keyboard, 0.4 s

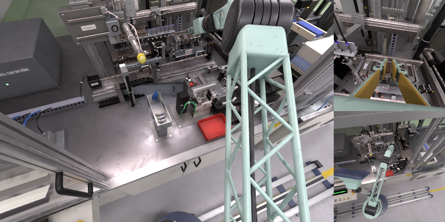R 168 554 1054, -29 58 77, 94 1 35, 17. Base. Camera 760, 0 83 56, 100 0 0

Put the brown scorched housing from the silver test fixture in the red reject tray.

> a1 f6
